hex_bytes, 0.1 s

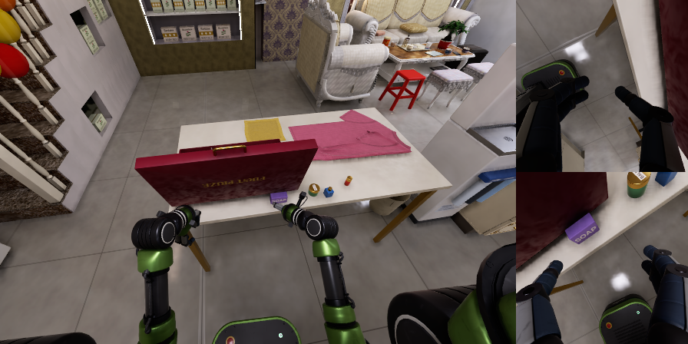R 132 726 428, 4 80 60, 93 18 -31, 116, tips 0 -67 145, 12 66 147, -12 66 147. L -230 674 314, -2 99 17, 33 -15 93, 37, tips 0 28 145, 12 -26 147, -12 -27 146. Base. Head -6 49. Camera 847, 0 75 66, 100 0 0

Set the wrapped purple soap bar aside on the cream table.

7F57DB82F82D84A79213B800800800800800800800800800800800800800800800B3C800800800800800800800800800800800800800800
